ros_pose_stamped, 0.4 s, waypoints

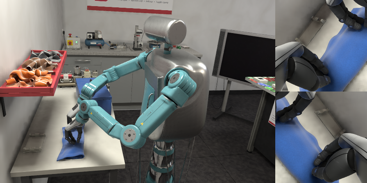R 502 -95 52, -14 -4 -99, 97 22 -14, 4, tips 15 37 124, 21 56 125, 4 57 125. L 502 46 50, -15 4 -99, -96 23 16, 4, tips 15 -38 124, 21 -57 126, 4 -57 126. Base. Camera 441 1133 768, -21 -91 -37, -98 20 6
right_pose: {position: {x: 0.5024, y: -0.0953, z: 0.0522}, orientation: {x: -0.623, y: -0.779, z: 0.058, w: 0.043}}
right_gripper: {position: 0.0044}
right_thumb: {thumb_x: 0.0151, thumb_y: 0.0375, thumb_z: 0.1243}
right_index: {index_x: 0.0215, index_y: 0.0564, index_z: 0.1250}
right_middle: {middle_x: 0.0039, middle_y: 0.0573, middle_z: 0.1253}
left_pose: {position: {x: 0.5023, y: 0.0461, z: 0.0502}, orientation: {x: 0.618, y: -0.783, z: -0.062, w: 0.049}}
left_gripper: {position: 0.0043}
left_thumb: {thumb_x: 0.0151, thumb_y: -0.0377, thumb_z: 0.1240}
left_index: {index_x: 0.0210, index_y: -0.0567, index_z: 0.1256}
left_middle: {middle_x: 0.0039, middle_y: -0.0572, middle_z: 0.1260}
base: {forward: 0.0000, left: 0.0000, turn_left: 0.000}

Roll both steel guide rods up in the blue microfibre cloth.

right_pose: {position: {x: 0.5223, y: -0.0958, z: 0.0381}, orientation: {x: -0.624, y: -0.778, z: 0.057, w: 0.044}}
right_thumb: {thumb_x: 0.0148, thumb_y: 0.0380, thumb_z: 0.1243}
right_index: {index_x: 0.0215, index_y: 0.0571, index_z: 0.1253}
right_middle: {middle_x: 0.0038, middle_y: 0.0574, middle_z: 0.1256}
left_pose: {position: {x: 0.5229, y: 0.0456, z: 0.0361}, orientation: {x: 0.618, y: -0.783, z: -0.060, w: 0.049}}
left_gripper: {position: 0.0042}
left_thumb: {thumb_x: 0.0150, thumb_y: -0.0382, thumb_z: 0.1243}
left_index: {index_x: 0.0209, index_y: -0.0569, index_z: 0.1255}
left_middle: {middle_x: 0.0039, middle_y: -0.0565, middle_z: 0.1252}
base: {forward: 0.0001, left: 0.0000, turn_left: 0.000}
